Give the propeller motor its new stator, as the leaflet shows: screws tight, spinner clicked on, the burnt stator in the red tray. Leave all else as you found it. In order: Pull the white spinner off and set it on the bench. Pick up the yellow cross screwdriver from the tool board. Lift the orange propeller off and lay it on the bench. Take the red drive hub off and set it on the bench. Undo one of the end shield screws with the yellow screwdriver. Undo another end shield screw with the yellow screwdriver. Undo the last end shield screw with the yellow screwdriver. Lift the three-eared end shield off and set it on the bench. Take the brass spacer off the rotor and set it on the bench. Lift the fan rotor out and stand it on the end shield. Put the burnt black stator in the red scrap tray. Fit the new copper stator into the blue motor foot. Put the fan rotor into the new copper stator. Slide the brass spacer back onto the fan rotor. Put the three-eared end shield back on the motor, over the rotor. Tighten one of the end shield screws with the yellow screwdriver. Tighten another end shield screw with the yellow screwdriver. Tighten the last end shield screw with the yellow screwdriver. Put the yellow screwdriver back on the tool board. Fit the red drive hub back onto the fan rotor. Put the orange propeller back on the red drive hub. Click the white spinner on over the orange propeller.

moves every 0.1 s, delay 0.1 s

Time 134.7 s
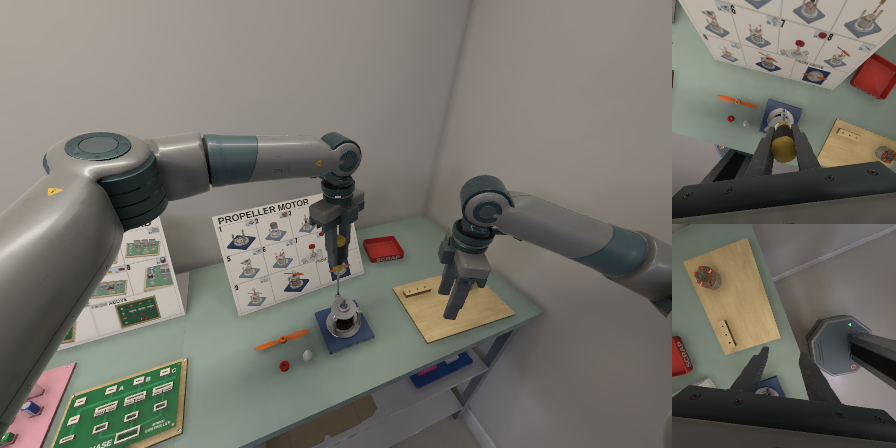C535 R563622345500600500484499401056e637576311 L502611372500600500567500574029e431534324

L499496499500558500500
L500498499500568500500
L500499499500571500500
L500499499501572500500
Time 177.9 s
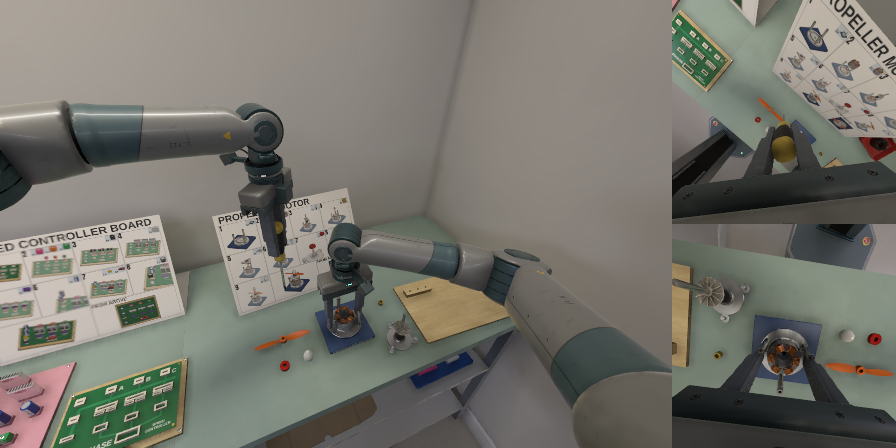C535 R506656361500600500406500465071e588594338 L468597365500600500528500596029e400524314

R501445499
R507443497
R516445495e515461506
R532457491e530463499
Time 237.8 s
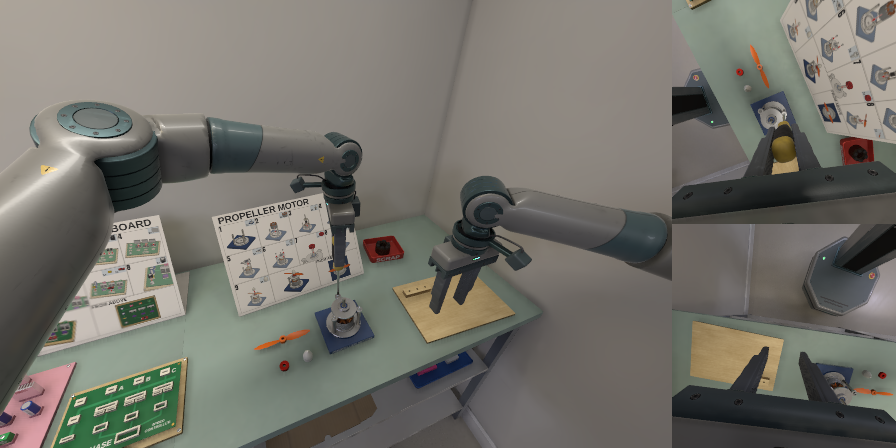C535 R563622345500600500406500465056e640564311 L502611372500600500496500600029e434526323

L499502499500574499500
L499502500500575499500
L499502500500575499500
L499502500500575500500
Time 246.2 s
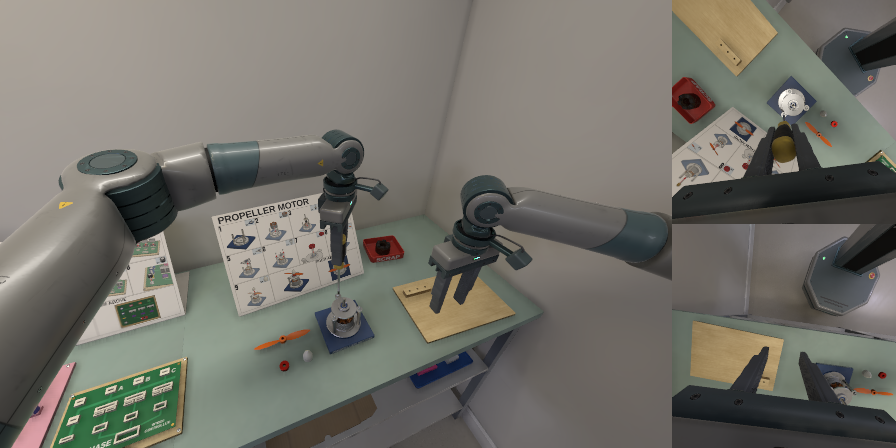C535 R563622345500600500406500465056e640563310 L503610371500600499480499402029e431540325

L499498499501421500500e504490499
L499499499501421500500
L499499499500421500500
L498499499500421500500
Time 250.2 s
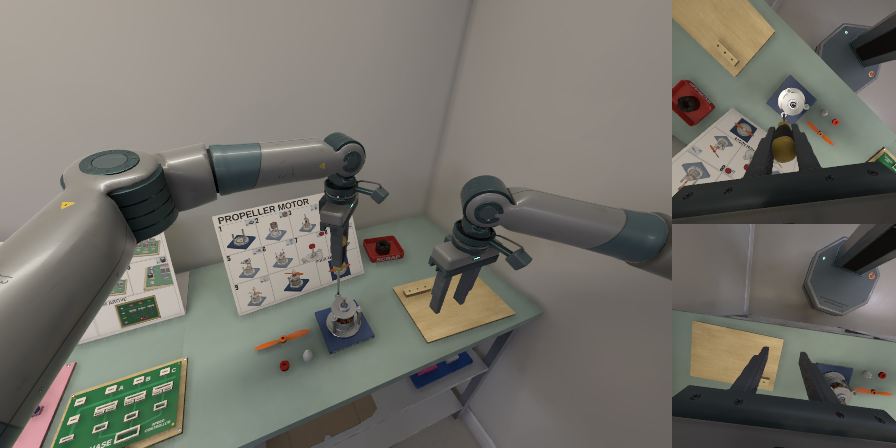C535 R563622345500600500406500465056e640563311 L503611371499600500457500410029e431540326

L499501498499576499500
L499501498499575499500
L499498498499558499500
L499495498500534499500
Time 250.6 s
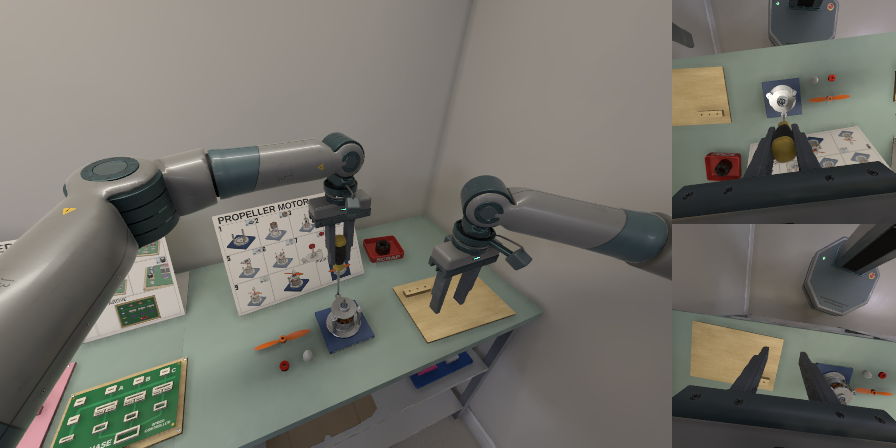C535 R563622345500600500406500465056e640563311 L502611371499600500404499471029e431543326

L499494498500497499500
L500494498500464499500
L500496498500441500500
L500498499500431500500e506493500
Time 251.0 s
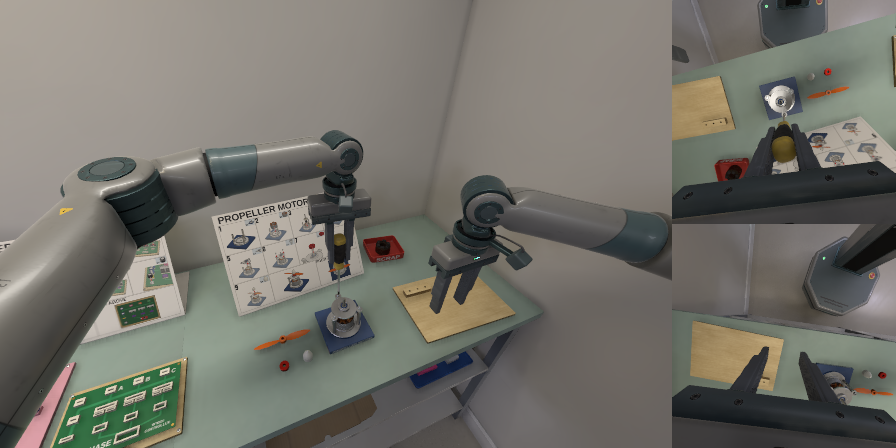C535 R563622345500600500406500465056e640563310 L502610371500600500406500466029e430543326

L500499499500427500500
L499499500500424500500
R499499499 L499499499500422500500
L499498499500422500500
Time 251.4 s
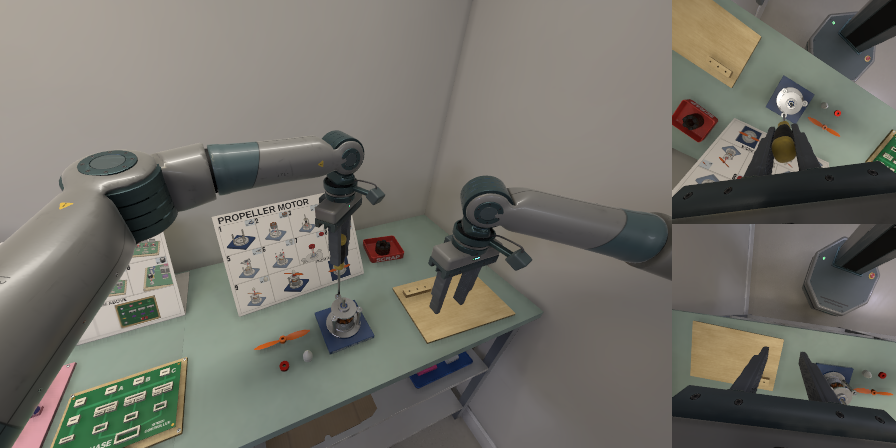C535 R563622345500600500406500465056e640563310 L503610371500600499460499409029e431540325

L499498499501422500500
L499499500501421500500
L498499499501421500500
L498498499500421500500
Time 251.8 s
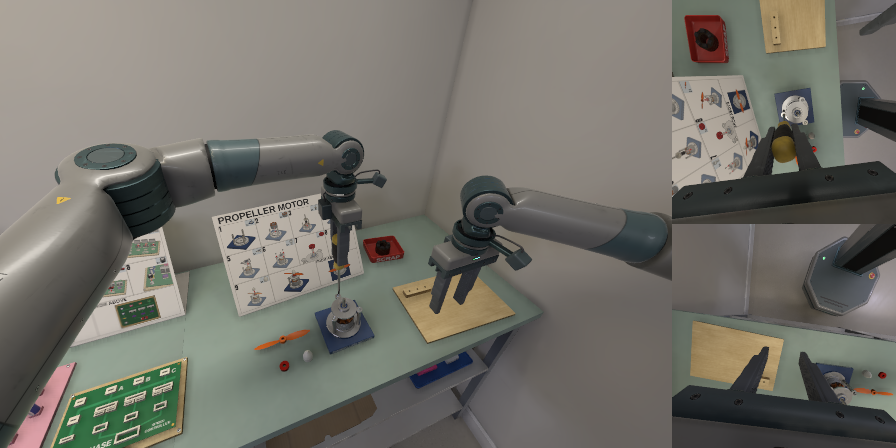C535 R563622345500600500406500465056e640563310 L503610372500600500544500410029e431538325

L498498499500421500500e504489498
L498499499500421500500
L498499499500421500500
L498499498500421500500
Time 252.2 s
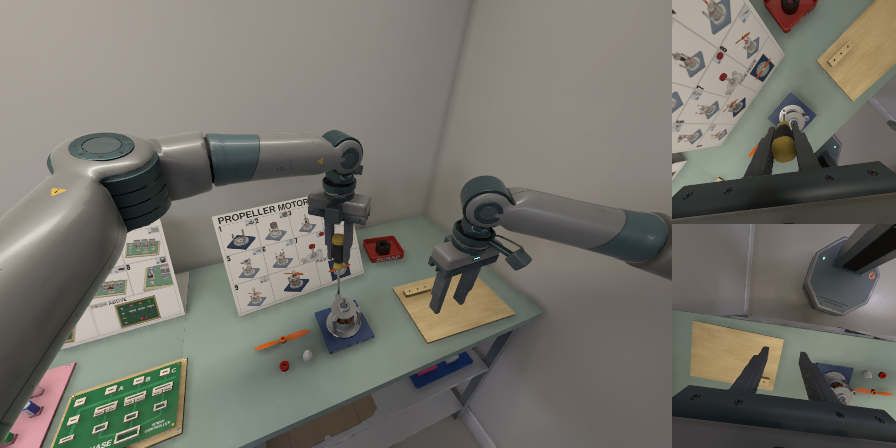C535 R563622345500600500406500465056e640563310 L502610372500600499597500476029e432535324

L498498498500422500500
L498498498500422500500
L498498498500421500500
L499499498500421500500
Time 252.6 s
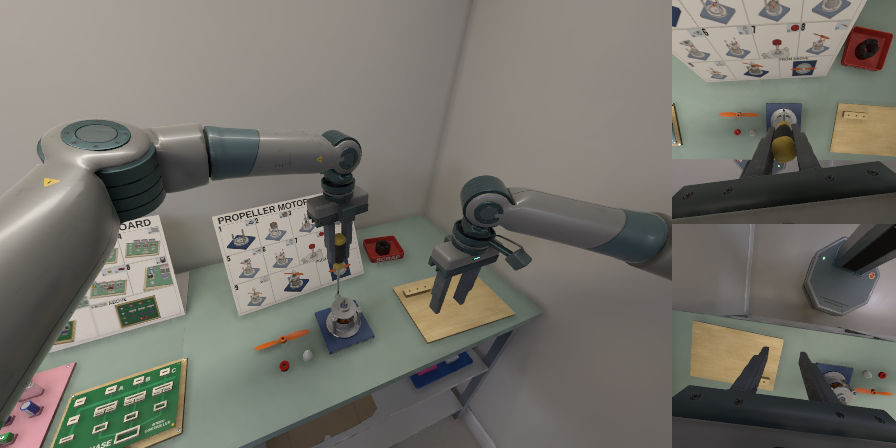C535 R563622345500600500406500465056e640563310 L502610372500600500581500559029e432531324

L499499498500421501500
L499498498500422501500
L499500497500436500500
L499504498500460500500
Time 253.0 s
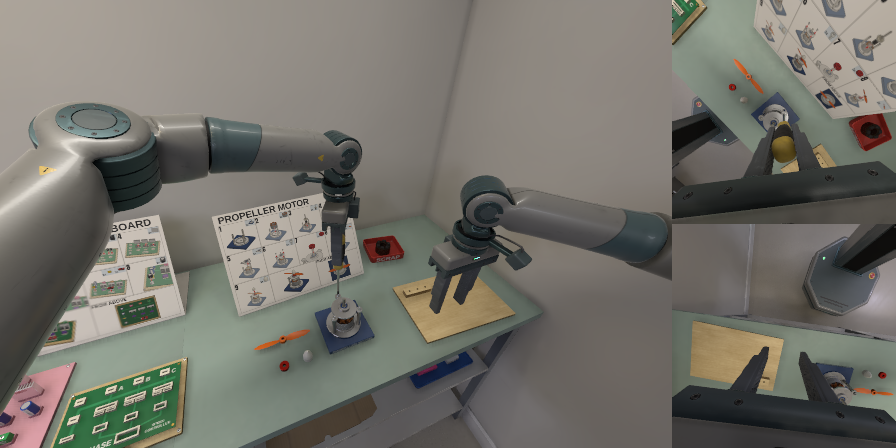C535 R563622345500600500406500465056e640563310 L502610372500600500507500600029e433526323

L499505498
L499504498
L499501498500498500500
L499501498
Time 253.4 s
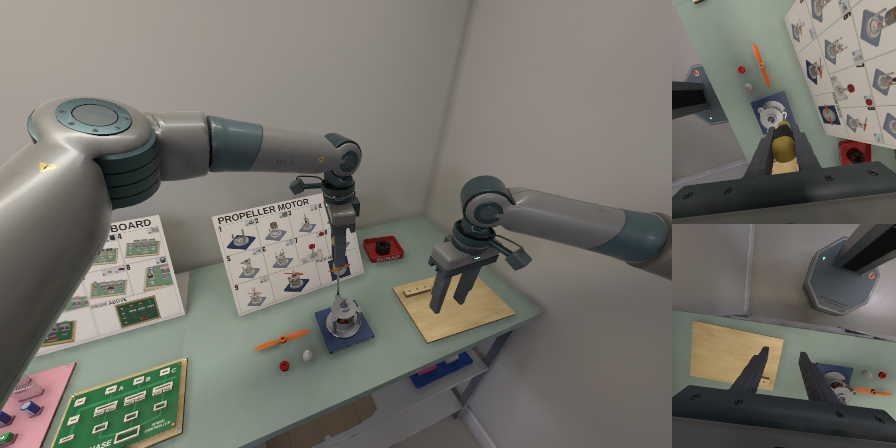C535 R563622345500600500406500465056e640563311 L502611371500600500483500598029e434525322

hold
hold
hold
L499501499500524500500
L499501499500549500500
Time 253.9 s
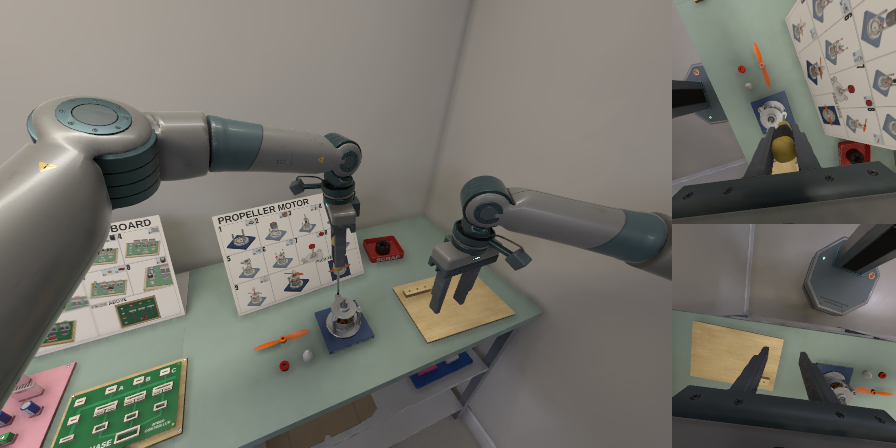C535 R563622345500600500406500465056e640563311 L502611371500600500483500598029e434525322

L499501499500568500500
L499501499500576500500
L499501500500579500500e499516504
L499501500500580499500
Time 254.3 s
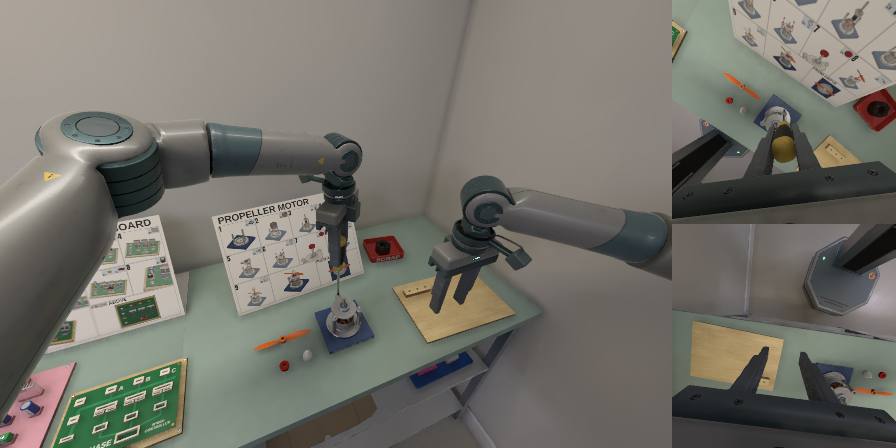C535 R563622345500600500406500465056e640563311 L502611372500600500550500586029e433529323

L499501500500580499500
L500501499500580499500
L500501499500580499500
L500501499500580499500
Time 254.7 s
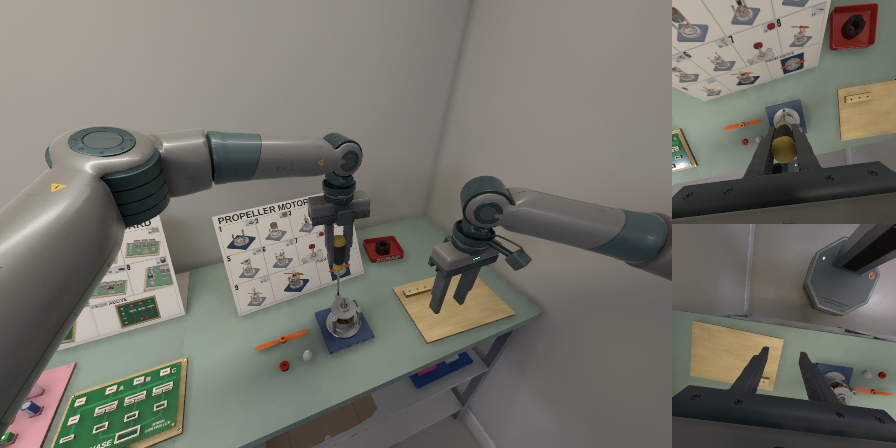C535 R563622345500600500406500465056e640563311 L502611372500600499599500517029e432533324

L500501499500580499500
L500501499500580499500
L500501498500580499500
L500501498500580499500
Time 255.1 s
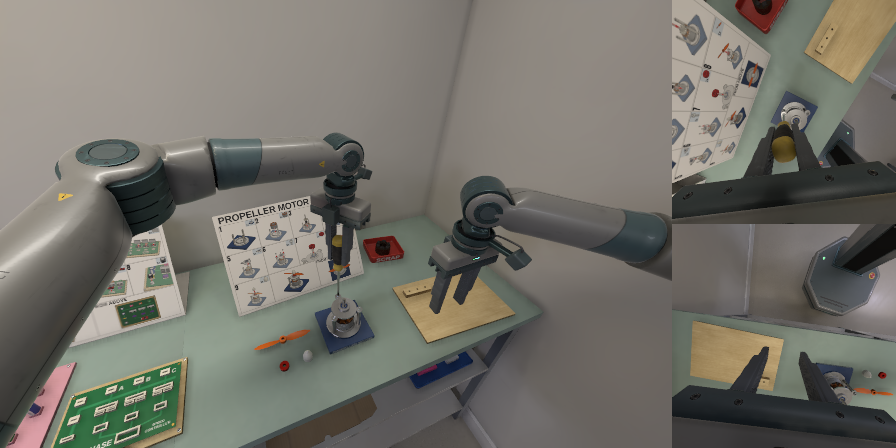C535 R563622345500600500406500465056e640563311 L502611372499600499576500435029e432537325

L500501498500580499500
L500501498500580499500
L500501498500580499500
L499501498500580499500
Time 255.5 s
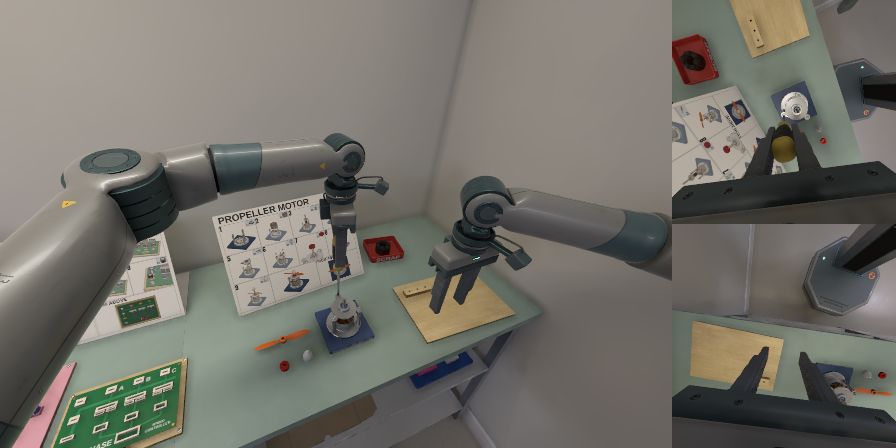C535 R563622345500600500406500465056e640564311 L503611372499600500499500400029e432540326

L499501498499579499500
L499501498499577499500e498507500
L499501498499577499500
L499501498499575499500
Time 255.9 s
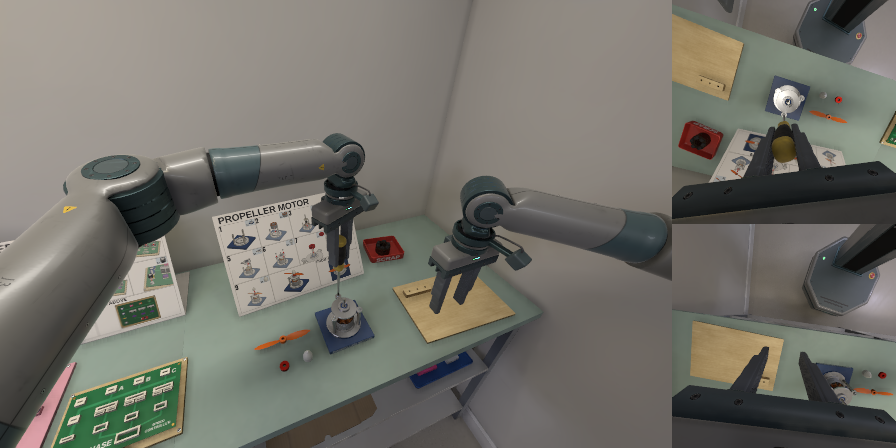C535 R563622345500600500406500465056e640563311 L502611371499600500424499435029e431542326

L499498498500558499500
L499495498500533499500
L499494498500497499500
L500494498500464499500
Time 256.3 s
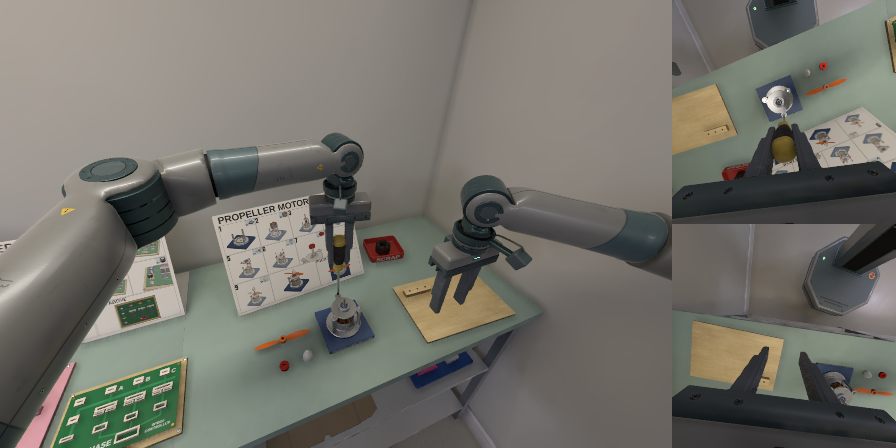C535 R563622345500600500406500465056e640563310 L502611371500600500401500487029e430543326

L500496498500442500500
L500498499500431500500
L500499499500427500500
L499499500500424500500
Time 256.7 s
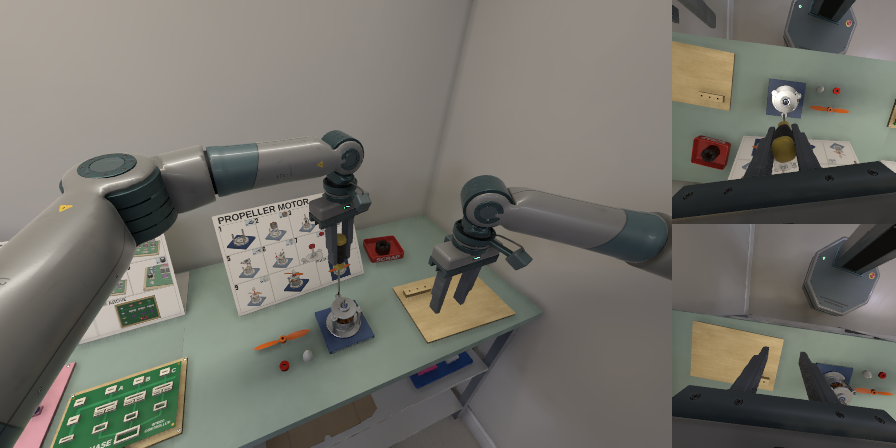C535 R563622345500600500406500465056e640563311 L503610371500600500426500433029e430541326

L499499500500422500500
L499498499500421500500e505490499
L499498499501421500500
L499498499501422500500
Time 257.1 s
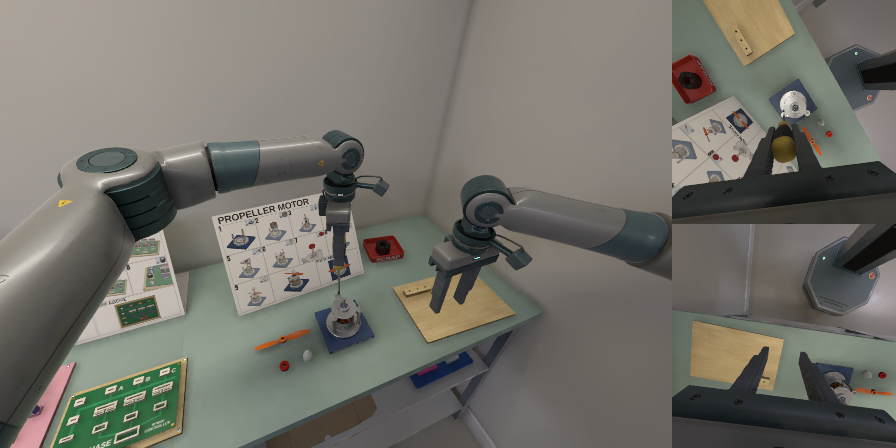C535 R563622345500600500406500465056e640563310 L503610371500600499502499400029e431539325

L498499499500422500500
L498499499500421500500
L498499499500421500500
L498499499500421500500
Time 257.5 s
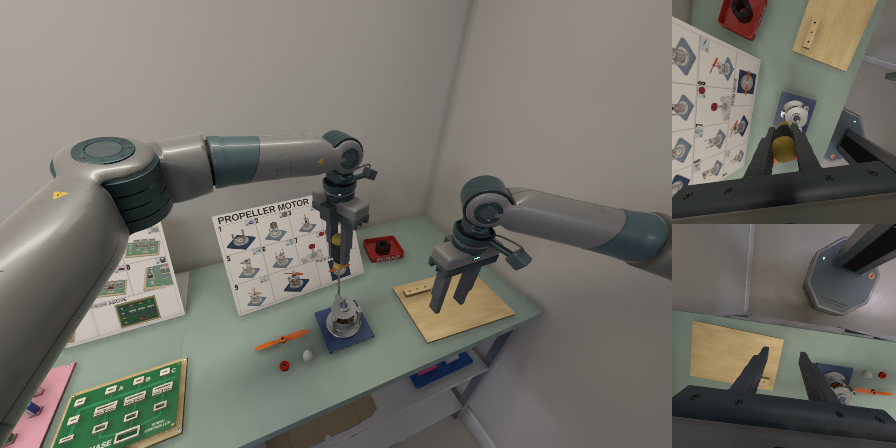C535 R563622345500600500406500465056e640563310 L502610372500600499578500437029e431536325

L498498499500421500500
L498498499501421500500
L498498498500421500500
L499499497500422500500
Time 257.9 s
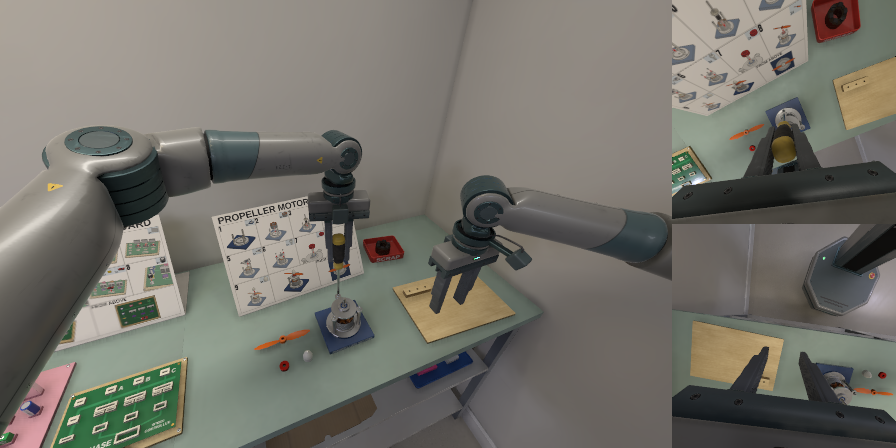C535 R563622345500600500406500465056e640563310 L502610372500600500598500520029e432533324

L498499498500422500500
L499499498500421500500e509485497
L499499498500421500500
L499498497500421500500
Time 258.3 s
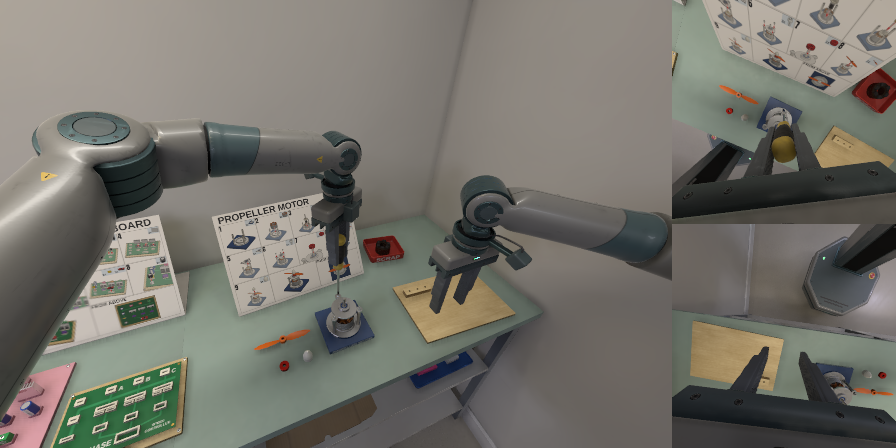C535 R563622345500600500406500465056e640563310 L502610372500600500548500588029e432529323

L499500497500436500500
L499503498500460500500
L499505498
hold
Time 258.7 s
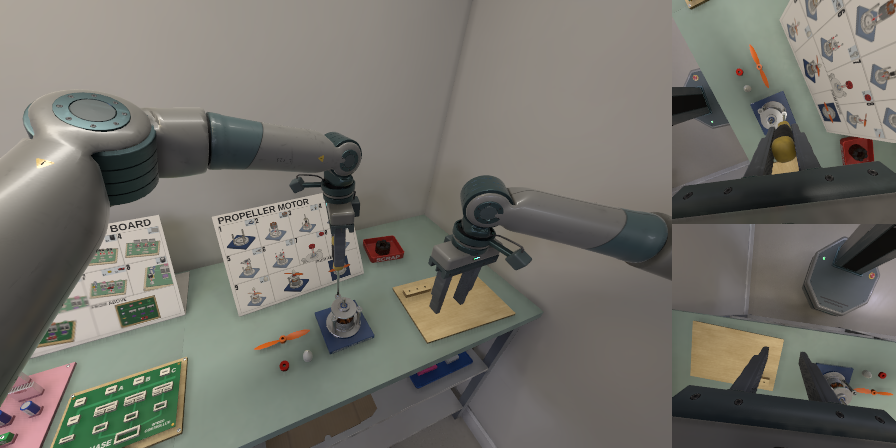C535 R563622345500600500406500465056e640563311 L502611371500600500485500599029e434524322

L499501499500498500500
hold
hold
L499501499500504500500
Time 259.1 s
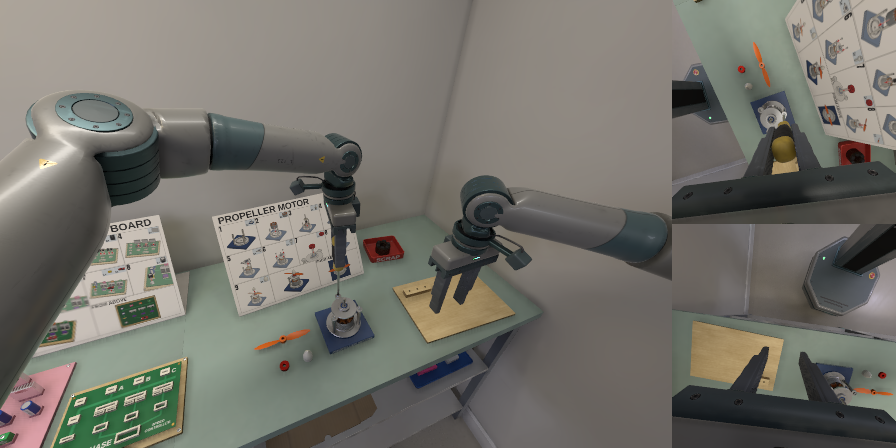C535 R563622345500600500406500465056e640563311 L502611372500600500482500598029e435524322

L499501499500524500500
L499501499500548500500
L499501499500567500500
L499501499500575499500
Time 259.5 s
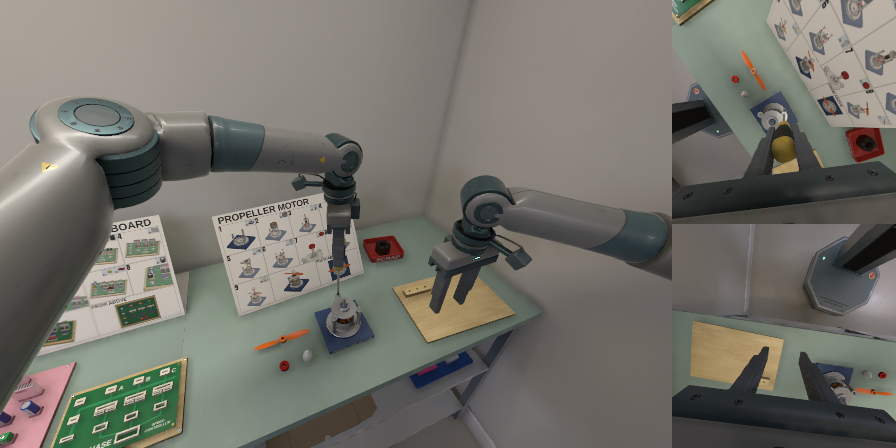C535 R563622345500600500406500465056e639563311 L502611372500600500511500599029e434525322

L499501500500578499500
L499501500500579499500
L499501500500580499500
L500501499500580499500
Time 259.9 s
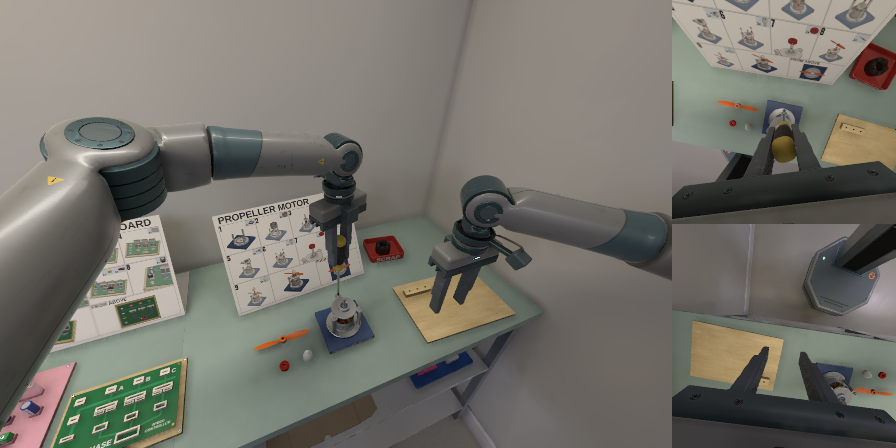C535 R563622345500600500406500465056e640563311 L502611372500600499582501557029e433530324

L500501499500580499500
L500501499501580499500
L500501499500580499500
L500501499500580499500
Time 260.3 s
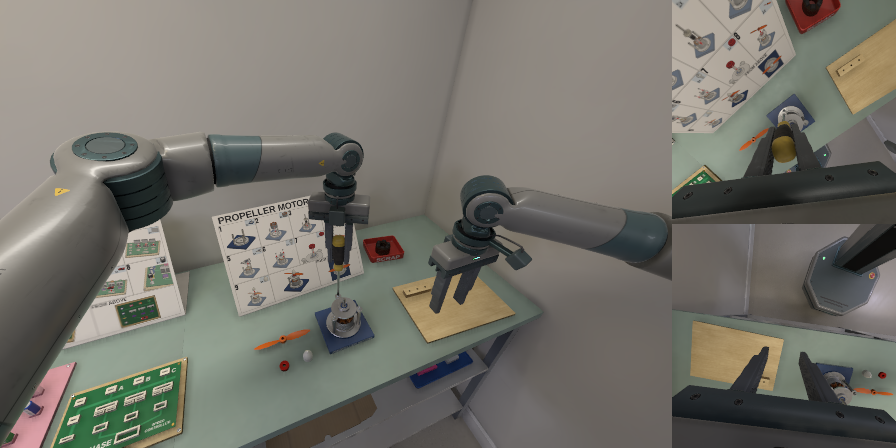C535 R563622345500600500406500465056e640563311 L502611372499600499596501474029e432535325

L500501499500580499500
L500501498500580499500
L500501498500580499500e498510501
L500501498500580499500
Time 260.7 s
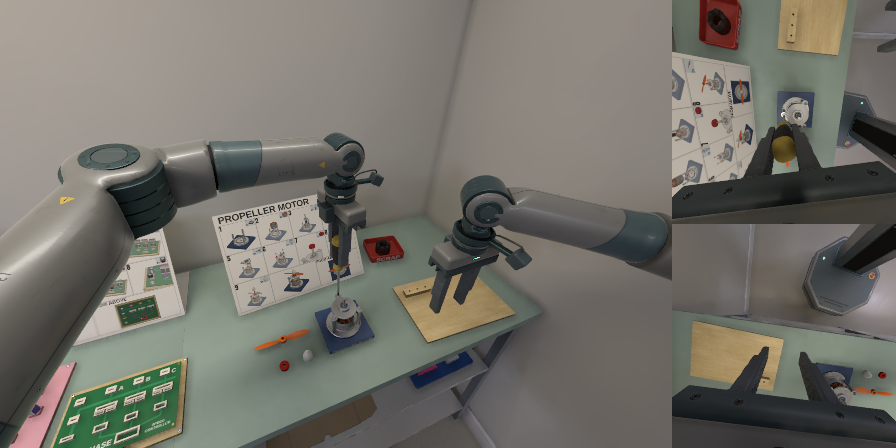C535 R563622345500600500406500465056e640563311 L502611372499600499542500409029e432538325

L500501498500580499500
L499501498500580499500
L499501498499579499500
L499501498499578499500
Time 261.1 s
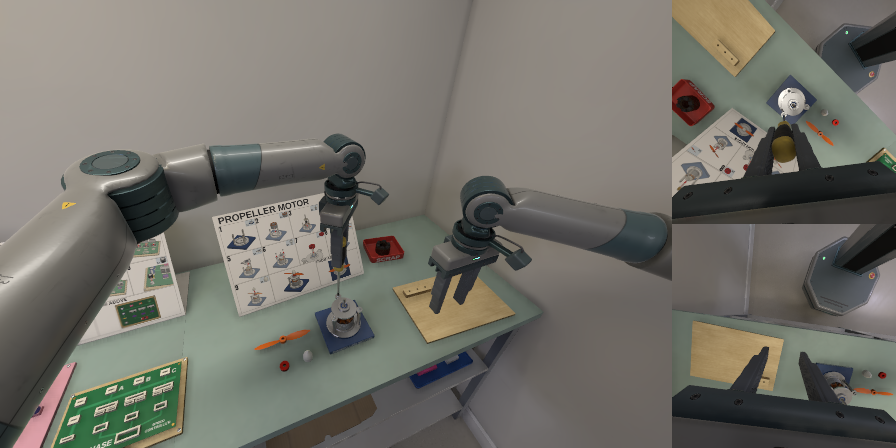C535 R563622345500600500406500465056e640563311 L503612371499600500457500410029e431540326

L499501498499577499500
L499501498499575499500
L499498498499558499500
L499495498500534499500
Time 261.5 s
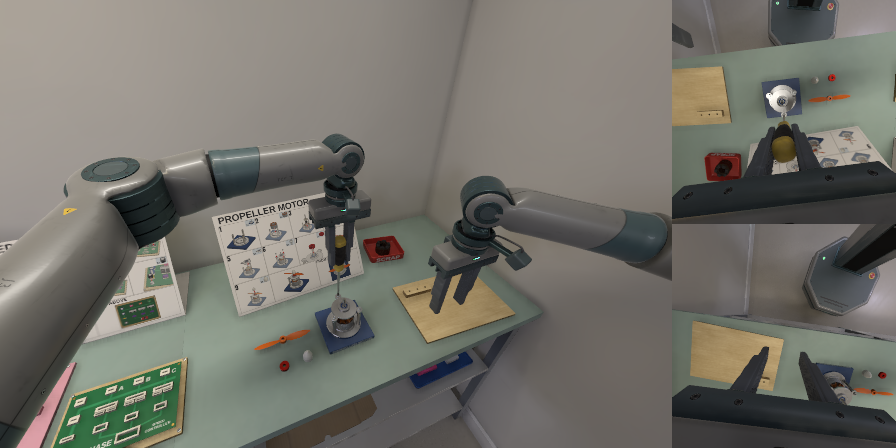C535 R563622345500600500406500465056e640564311 L502612371499600500404499471029e431543326

L499494498500497499500
L500494498500464499500
L500496498500441500500e504493499
L500498499500431500500
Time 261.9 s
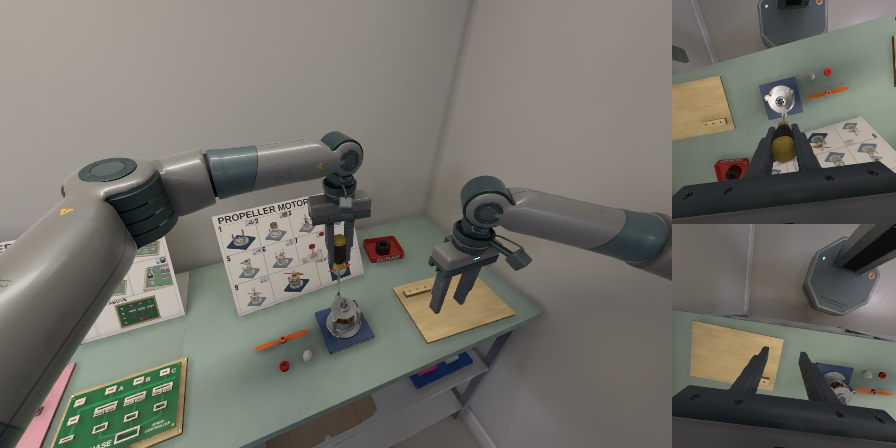C535 R563622345500600500406500465056e640563310 L502610371500600500406500466029e430543326

L500499499500427500500
L499499500500424500500
L499499500500422500500
L499498500500422500500
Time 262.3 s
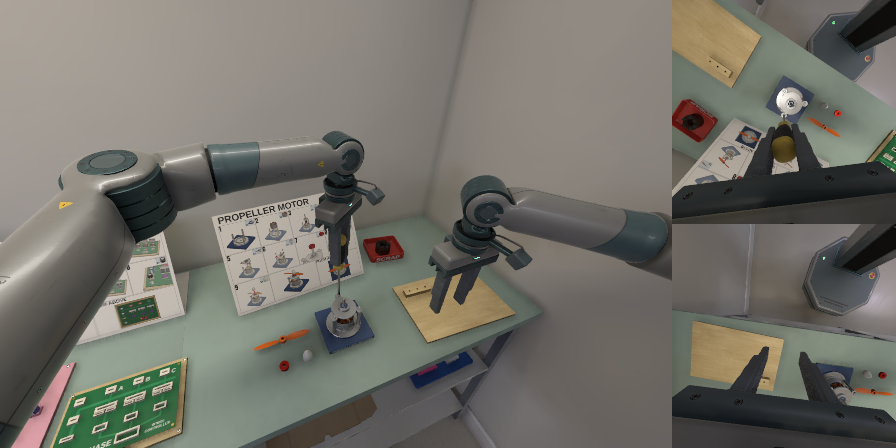C535 R563622345500600500406500465056e640563310 L503610371500600500460499409029e431540325

L499499499501422500500
L499499499501421500500
L498499499501421500500e504490499
L498498499500421500500
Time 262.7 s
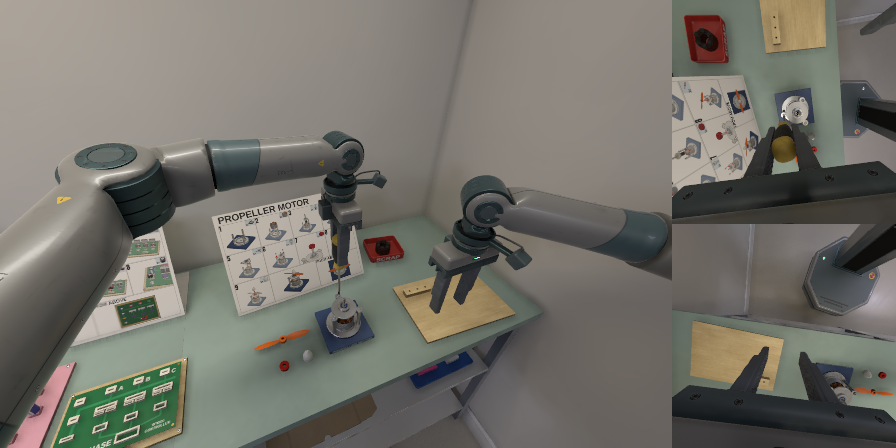C535 R563622345500600500406500465056e640563310 L503610372500600500544500410029e431538325

L498498499500421500500
L498498499500421500500
L498498498500421500500
L498498498500422500500
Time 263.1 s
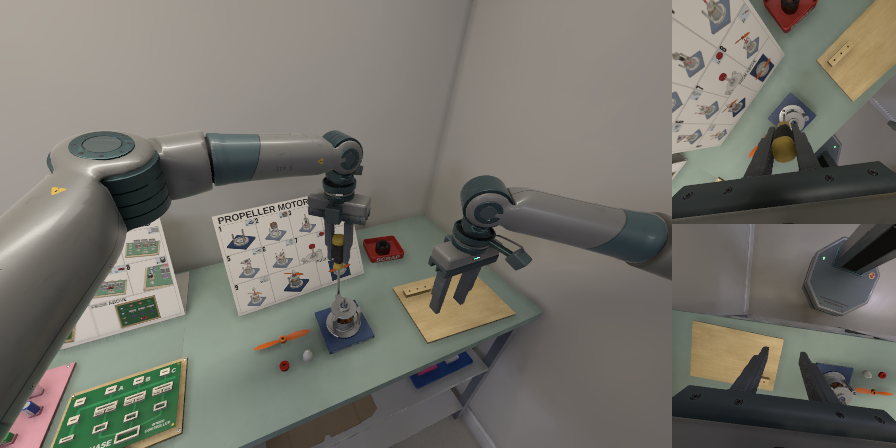C535 R563622345500600500406500465056e640563310 L502610372500600499597500476029e432534324

L498499498500422500500
L498499498500421500500
L498499498500421500500
L499499498500421500500e508485497
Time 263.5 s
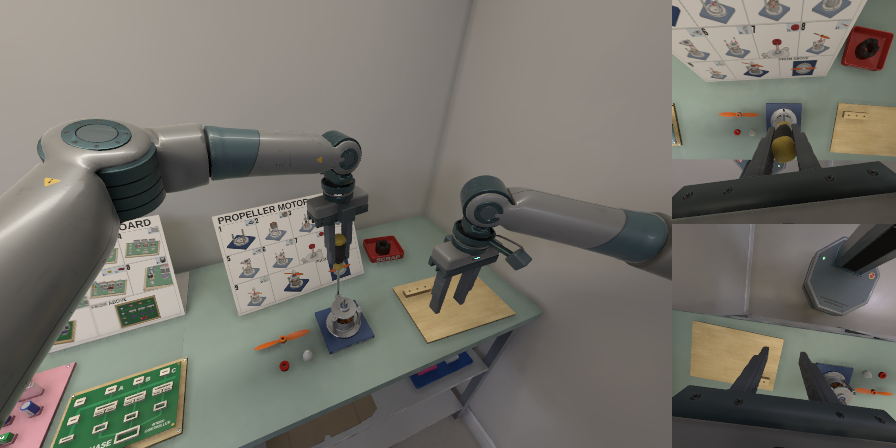C535 R563622345500600500406500465056e640563310 L502610372500600500581500559029e432531324

L499498498500421501500
L499498498500421501500
L499501497500436500500
L499504498500460500500
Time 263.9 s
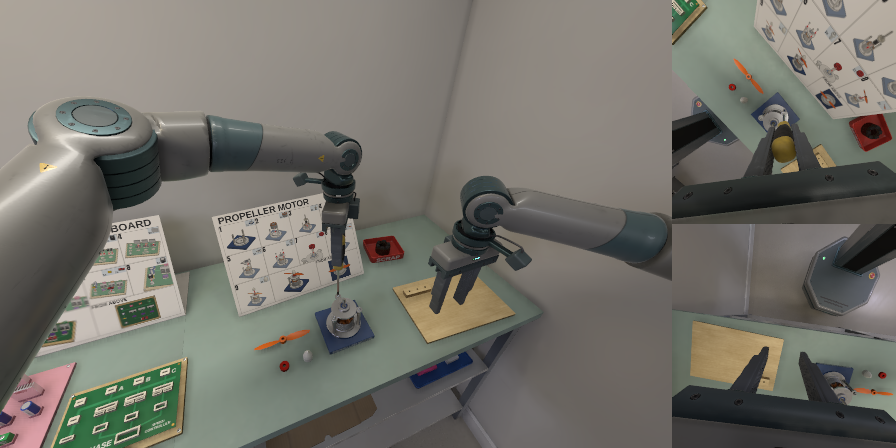C535 R563622345500600500406500465056e640563310 L502610371500600500507500600029e434525322

L499505498
hold
L499501498500498500500
L499501498
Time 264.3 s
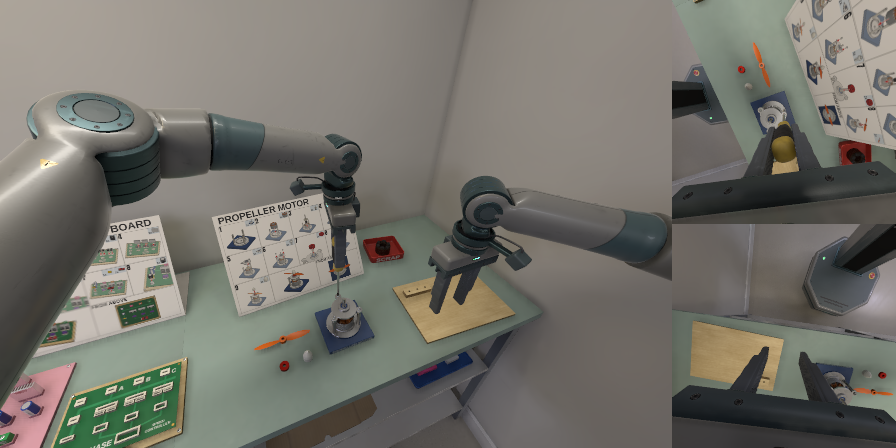C535 R563622345500600500406500465056e640564311 L502612371500600500482500598029e435524322

hold
hold
L499501499500523500500
L499501499500546500500
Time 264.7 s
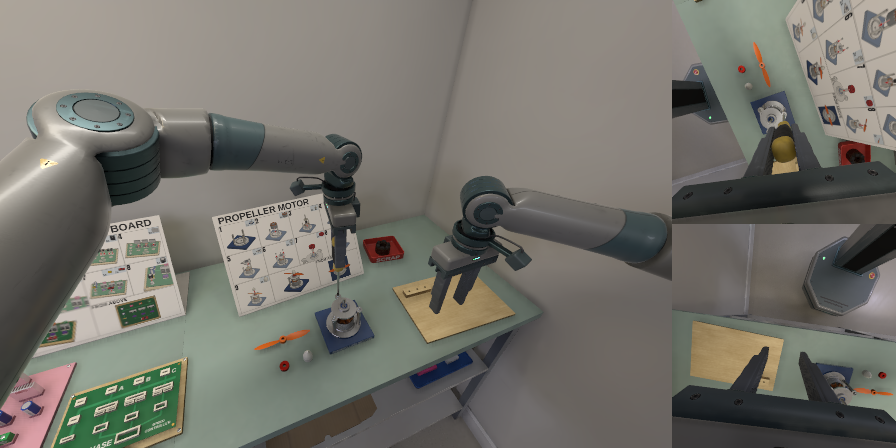C535 R563622345500600500406500465056e640564311 L502612372500600500482500598029e435524322

L499501499500565500500
L499501499500572499500
L499501500500575499500
L499501500500576499500
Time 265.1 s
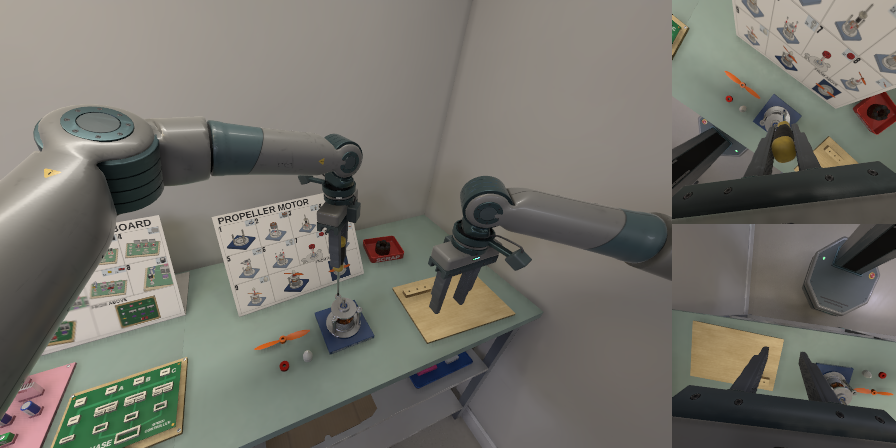C535 R563622345500600500406500465056e640564311 L502612372500600500547500588029e434527323

L499501500500576500500
L500501499500576500500
L500501499500576499500
L500501499500576499500
